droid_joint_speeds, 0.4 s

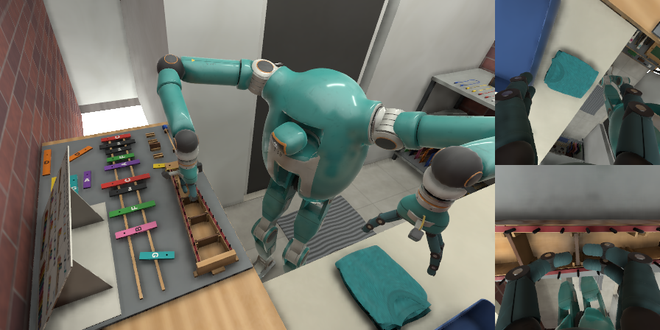R joints 89 65 -93 111 -90 70 -1, 416 -216 889, -1 -2 -100, -43 -90 2, 14, tips 0 -16 129, 12 15 131, -12 15 130. L joints -26 118 45 107 -62 90 -61, 339 403 1114, 0 0 -100, 0 -100 0, 126, tips 0 75 145, 12 -74 147, -12 -74 147. Torso joints 487. Base. Camera 872 348 1646, -62 -44 -65, -63 77 8

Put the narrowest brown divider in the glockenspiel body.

[0.03, 0.44, 0.09, 0.22, 0.12, 0.08, -0.24, 0.89, 0.000, 0.000, 0.000, 0.000, 0.000, 0.000, 0.000, 0.000, 0.000, 0.00, 0.00, 0.00, 0.00, 0.00, 0.00, 0.00, 0.00, 0.000, 0.000, 0.000, 0.000, 0.000, 0.000, 0.000, 0.000, 0.000, 0.000, 0.000, 0.000, 0.000]
